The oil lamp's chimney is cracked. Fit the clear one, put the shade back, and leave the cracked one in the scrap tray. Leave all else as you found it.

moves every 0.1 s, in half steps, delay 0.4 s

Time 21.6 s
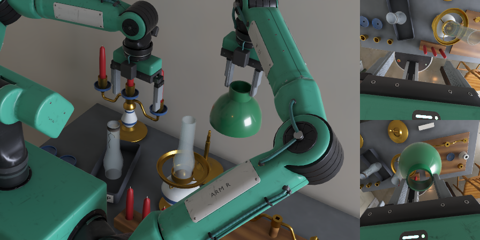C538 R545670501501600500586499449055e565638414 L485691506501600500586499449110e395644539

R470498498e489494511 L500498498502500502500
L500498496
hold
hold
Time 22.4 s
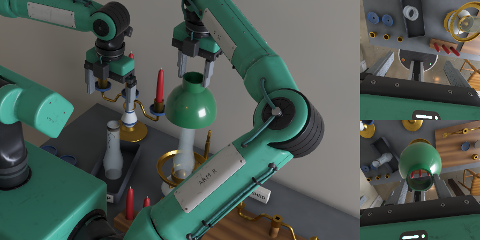C538 R523669503500600500586500449055e559633419 L474693507500600500586500449110e387646541

R496576496e520522502
R496580498e519524506
R496580498e519526508
R496580498e519526510
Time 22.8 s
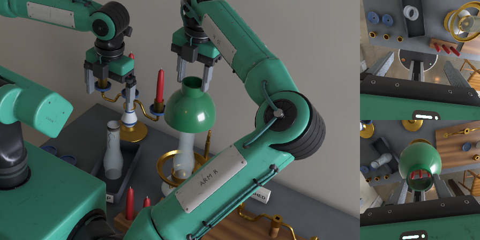C538 R523676503500600500586500449055e562636419 L474693507500600500586500449110e387646541

R498580498e519526512
R498578498e516526514
R498574498e514526514
R498560498e511520513
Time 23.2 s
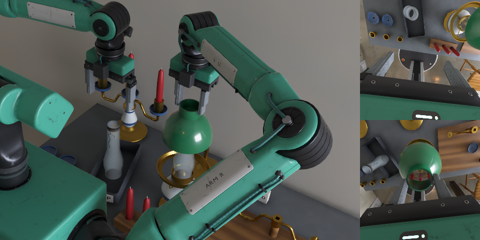C538 R522694503500600500586500449055e566641420 L474693507500600500586500449110e387646541

R498542498e509516511
R496530498e507512509
R496520498e503510508
R498510498e501506506
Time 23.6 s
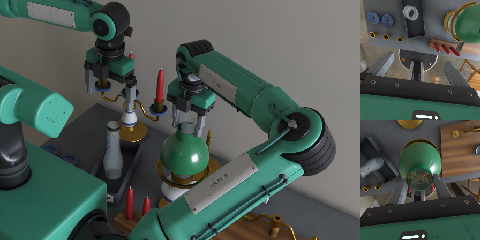C538 R523711503500600500586500449055e569646422 L474693507500600500586500449110e387646541

Re502502504
hold
R498496500500500500500
R498498500500500500524
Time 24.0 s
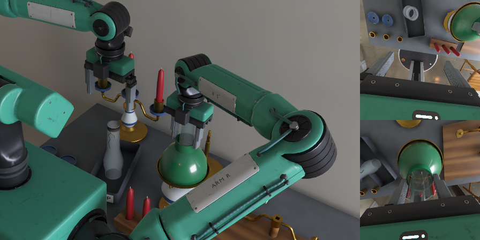C538 R522717503500600500586500449055e569648423 L474693507500600500586500449110e387646541

hold
hold
hold
R498492498
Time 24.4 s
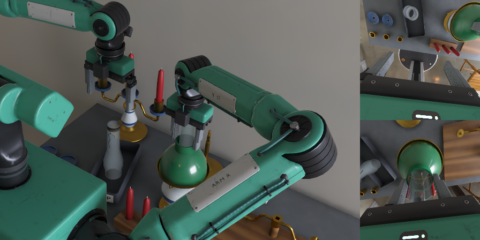C538 R523718503500600500586500449055e570648424 L474693507500600500586500449110e387645541

R498462498
R498428500e487478488
R498402500e482470486
R498390496e480468486
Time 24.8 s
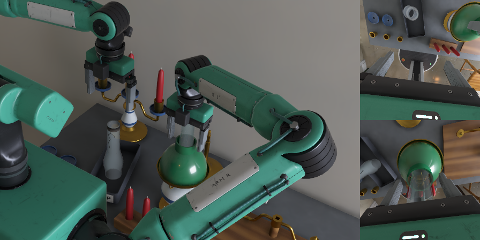C538 R523718503500600500586500449079e570648423 L474693507500600500586500449110e387645541

R504394482e487474474
R514410463e496482461
R526446433e516498435
R535482407500500500531e530516415
